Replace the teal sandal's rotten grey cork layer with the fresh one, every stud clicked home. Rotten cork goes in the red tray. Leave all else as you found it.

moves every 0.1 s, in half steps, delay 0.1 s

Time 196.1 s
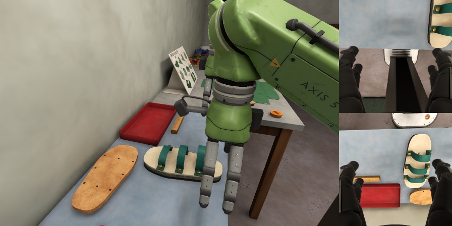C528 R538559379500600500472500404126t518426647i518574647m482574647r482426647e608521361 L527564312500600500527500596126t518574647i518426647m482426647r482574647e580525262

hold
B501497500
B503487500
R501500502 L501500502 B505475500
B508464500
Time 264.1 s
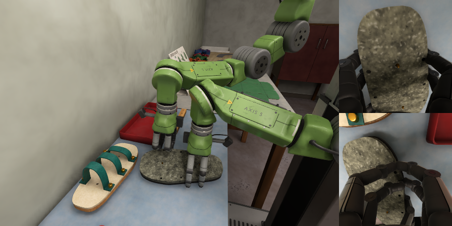C528 R500598368497600502527499596000t518495639i518506642m482519645r482507634e571531401 L526607355499600501480501402076t519552646i518460645m482459647r482562647e591547313

R506492494t500439510i500564506m500548503r500427512 Li500499500m500498500r500500501
R505490502t500451499i500559500m500547498r500432500 Lt500499501i500499500m500498501r500499501
R503488505t500474494i500535493m500532494r500461493 Lt500500501i500499500m500498500r500500501
R502488504t500487495i500513495m500514496r500486495 Lt500503500i500493500m500491500r500504500
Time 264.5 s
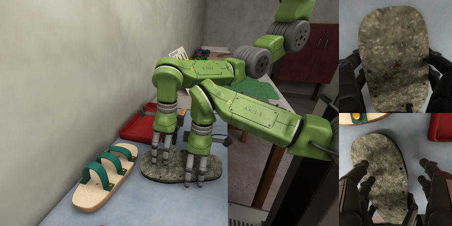C528 R500596367497600501528499596117t518433649i518566650m482566649r482432649e571531401 L525607356498600502476501403083t519556646i518457645m482457647r482565647e591547313

R503492501t500494498r500498499 L504500503t500510500i500479500m500477499r500509500
R501494497i500501500m500501500 L504500503t499515499i500474500m500468497r500510499
R500498496t500501500 Lt499510500i500480500m500469495r500504499
R499500494 Lt500506500i500491500m500490499r500499500
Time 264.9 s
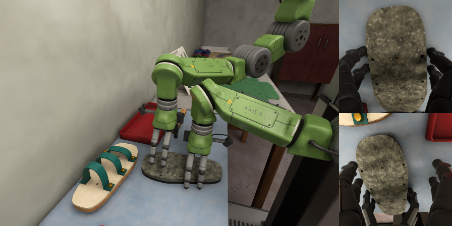C528 R500594367498600501528500596126t518424646i518574646m482575646r482426646e570530401 L526607356498600501475501403118t519569646i518435646m482431646r482576646e591547313

R501500493 L501498502t500503501m500503502
R501498493 Lm500508503
R501498493 L503498501t500499500
R500498491 L503496501
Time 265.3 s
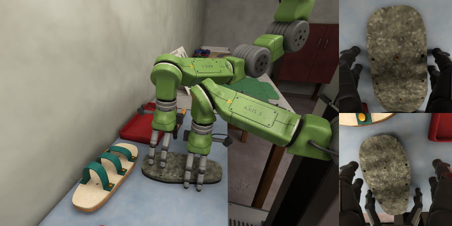C528 R500594365498600501528499596126t518426646i518574647m482574647r482426646e570530400 L526607356498600501475501403126t519573647i518429646m482429646r482574646e591547313

R501500493
R500500496 Lt500499500r500498500
R501500497 L503498501t500499500r500497500
Lr500497500
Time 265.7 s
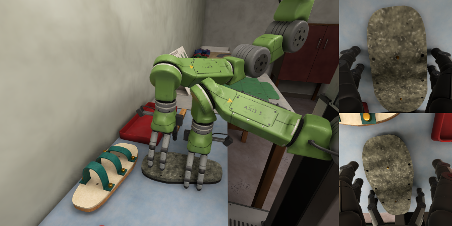C528 R499594364498600501528499596126t518426646i518574647m482574647r482426646e569529399 L526607356498600501475501403125t519571647i518430646m482430647r482572646e591547313

hold
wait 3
R502498504
hold
R502500504
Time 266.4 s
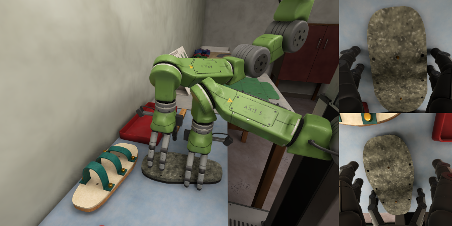C528 R499594364498600501528499596126t518426646i518574647m482574647r482426646e569529399 L526607357498600501475501403124t519570647i518430646m482430647r482570646e591547313

hold
hold
Li500501500r500499500
L510498497501494502500t500495500i500506500m500505500r500495500
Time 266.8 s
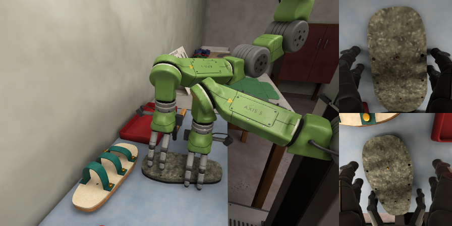C528 R499595364498600501528499596126t518426646i518574647m482574647r482426646e569530399 L526607357498600501475501403124t519570647i518430646m482430647r482570647e591547313

L519494492500488504500t500492500i500508500m500507500r500492500
L525494491500486504500t500490500m500510500r500495500
L527494492500488504500t500498500i500505500m500504500r500495500
L528496494t500501500i500504500m500504500r500496500
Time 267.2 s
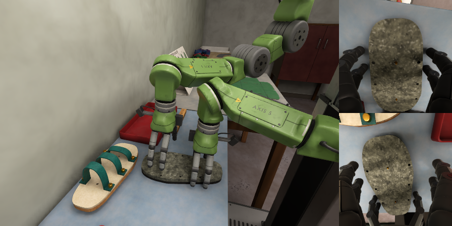C528 R499595364498600501528499596126t518426646i518574647m482574647r482426646e569529399 L530605355495600501484501401106t519561647i518438646m482439647r482562647e595546308

L527498495499496503500t500501500
L526498497t500497500
L523498497501500502500i500506501m500504501r500495501
L515498499t500491501i500515501m500514501r500485501
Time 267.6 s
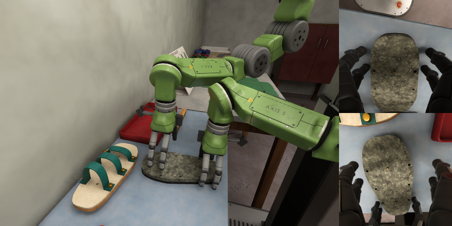C528 R499595364498600501528499596126t518426646i518574647m482574647r482426646e569529399 L535605354493600501486500401102t519560647i518442647m482442647r482558647e599544304

Lt500499500i500502500m500501500r500498500
Li500494499m500496499r500505499
Lt500501499i500501499m500497499r500502499
Lt500496500i500504500m500498500r500501500
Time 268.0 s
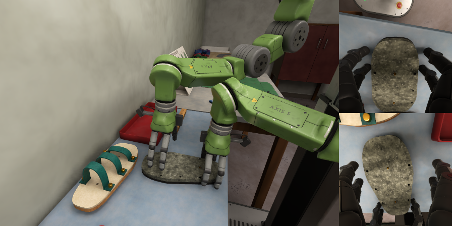C528 R499595364498600501528499596126t518426646i518574647m482574647r482426646e569529399 L536605354493600501485500401096t519558647i518445647m482443647r482556647e599544303

Lt500493500i500505500m500499500
Lt500494500i500505500r500501500
Li500505500
Li500505500m500499500
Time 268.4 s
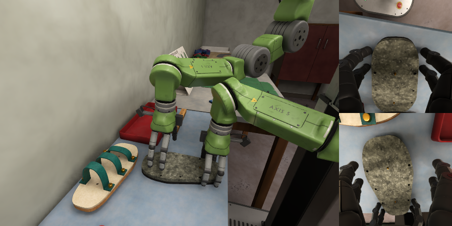C528 R499595364498600501528499596126t518426646i518574647m482574647r482426646e569529399 L536605354493600501485500401082t519551647i518452646m482442647r482556647e599544303

Lt500499500i500505500
Lt500499500i500505500
Lt500498500i500500501
Lt500498500i500499500
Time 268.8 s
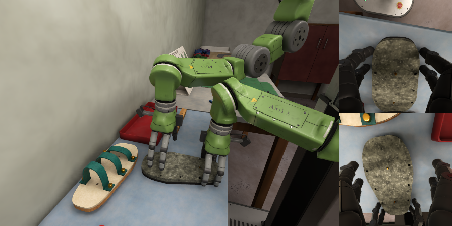C528 R499595364498600501528499596126t518426646i518574647m482574647r482426646e569529399 L536605354493600501485500401078t518549647i518455647m482441647r482557647e599544303

Lt500498500m500499500
hold
Lt500499500
Lt500499500m500499500
Lt500502500
Lt500496500i500511500m500510501r500489501
Lt500486499i500526496m500526500r500473499
Lt500475496i500538490m500541496r500459495
Lt500473495i500542488m500538495r500456493
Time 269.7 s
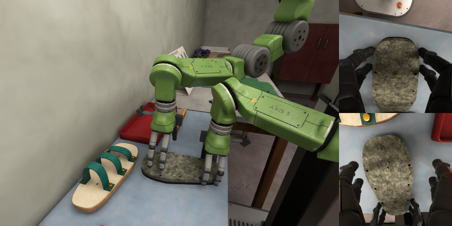C528 R499595364498600501528499596126t518426646i518574647m482574647r482426646e569529399 L536605354493600501486500401070t519545646i518458646m482449648r482552647e599544303

hold
Lt500475496
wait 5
R504498500
R513500500498500496500 L501494502499502498500
R523504497498500492500 L501488502500504496500
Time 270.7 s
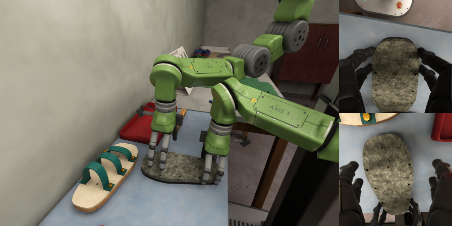C528 R500595364499600501528500596126t518426646i518574647m482574647r482426646e569530399 L536605354494600501485500401070t519544646i518458646m482450648r482552647e599544303

R528504496497500490500 L501486502499508494500
R530504497496500488500 L500486504499512494500
R529506498497500490500 L498486505499514494500
R529508498498500492500 L500490504498514496500
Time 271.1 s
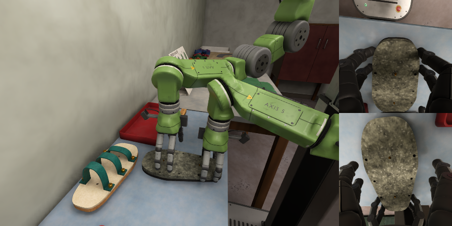C528 R506596363506600499528499596126t518426646i518574647m482574647r482426646e570530400 L536602354499600501478501403070t519544646i518458646m482450648r482552647e597544306

R525510496497500495500 L502492504499512498500
R520510496498502496500
R512506498 L503498501500504500500
R506502499499500498500
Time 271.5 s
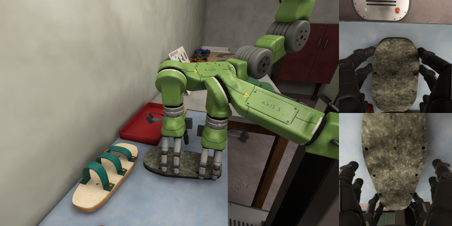C528 R510598362509600498528500596126t518426646i518574647m482574647r482426646e572531400 L536602354500600501472500404070t519544646i518458646m482450648r482552647e596544307

hold
hold
R502510504500502500500t500502500i500498500m500498500r500502500
R502520504t500505502i500494502m500493502r500507502
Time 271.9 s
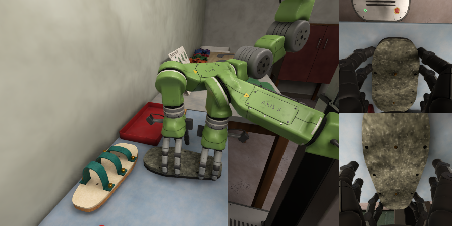C528 R510599362510599497529500596126t518427646i518573647m482574647r482427647e572531400 L536602354500600501472500404070t519544646i518458646m482450648r482552647e596544307

R502526504500502500500t500502500i500499500m500498500r500502500
R501524502t500504501i500495502m500495502r500505502
R500520500t500508502i500489503m500489503r500512503
R503514501t500502499i500498499m500498499r500501499
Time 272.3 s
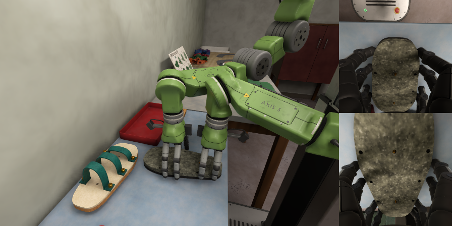C528 R510604362510599497530500596121t518432648i518568649m482566649r482434649e571533400 L536602354500600500472500404070t519544646i518458646m482450648r482552647e596544307

R503508501t500497499i500505498r500499498
R504506503t500503501i500497501m500501500r500501500
Rt500517503i500476504m500479503r500523503
Rt500530503i500457503m500459502r500541502
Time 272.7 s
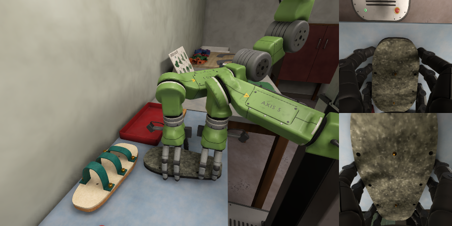C528 R510606362510599497530500596119t518432647i518567648m482562649r482438648e571533400 L536602355500600501472500404070t519544646i518458646m482450648r482552647e596544307

Rt500533502i500452501m500457499r500544499
hold
Rt500532502
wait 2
R503500501
R503502501 L501496502
R501504502 L501494502
R501506502 L501494502499500498500
